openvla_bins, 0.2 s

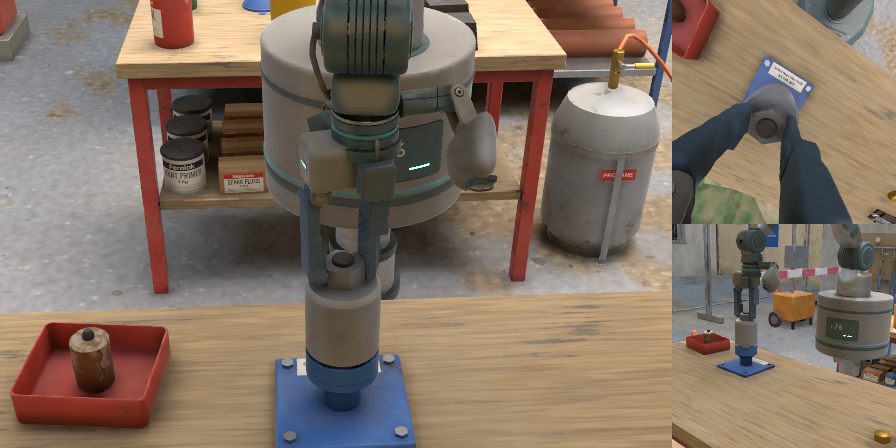R 26 40 936, -1 85 53, 95 -16 26, 39. Camera 721, 0 -85 -53

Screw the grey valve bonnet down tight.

128 132 122 128 204 175 84
